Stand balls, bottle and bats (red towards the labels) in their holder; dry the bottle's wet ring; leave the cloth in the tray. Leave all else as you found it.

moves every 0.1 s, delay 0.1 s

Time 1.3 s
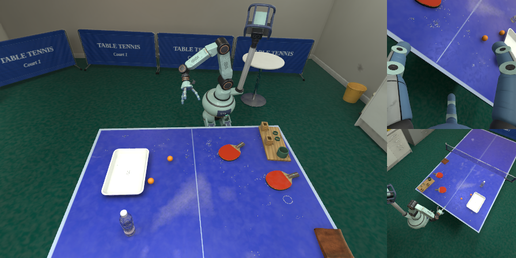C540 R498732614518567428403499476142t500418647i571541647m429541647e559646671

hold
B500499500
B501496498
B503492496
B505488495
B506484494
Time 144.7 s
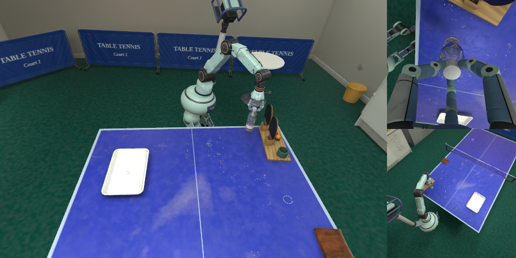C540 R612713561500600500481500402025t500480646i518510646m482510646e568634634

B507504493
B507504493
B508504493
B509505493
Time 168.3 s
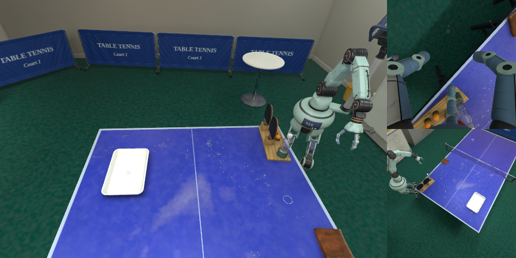C540 R747729490494593465406482469084t500450647i543525647m457525647e761626587

B513508492
B522513485
B530517479
B537521474
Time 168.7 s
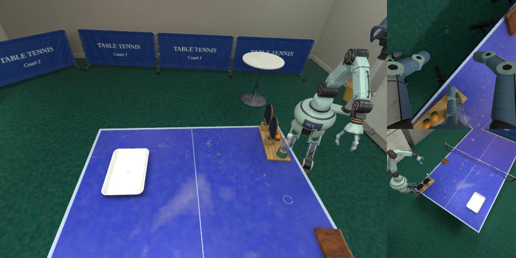C540 R744728486493593465406482472084t500450647i543525647m457525647e761626581

B544525470
B549528466
B554530463
B557532460
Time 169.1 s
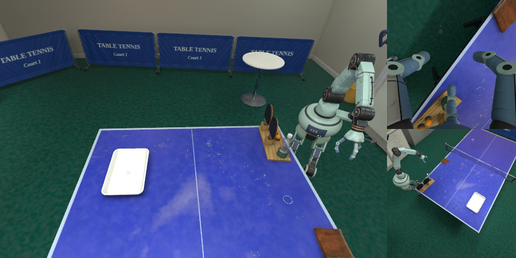C540 R733728467490593466404482480084t500450647i543525647m457525647e758626561

B560533459
B560533459
B561533458
B559532459
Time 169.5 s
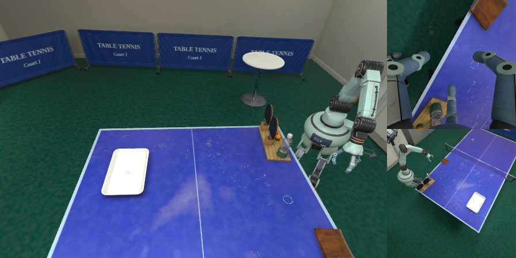C540 R715729443486593467402482492084t500450647i543525647m457525647e751626533

B557531460
B553530463
B548527467
B544525470
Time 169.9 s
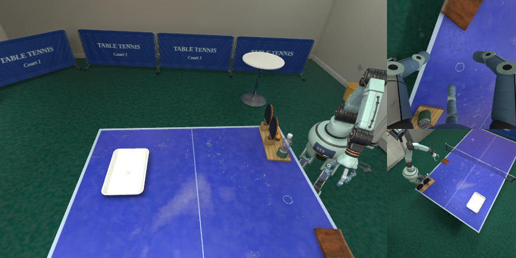C540 R694729422482593469402482504084t500450647i543525647m457525647e742626507

B538521474
B530517479
B523513484
B514509489
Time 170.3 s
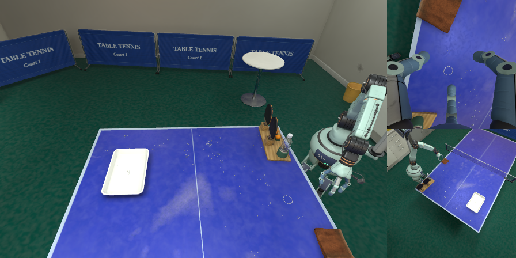C540 R679729409480593471402482512084t500450647i543525647m457525647e733626490

B506504495
hold
hold
hold
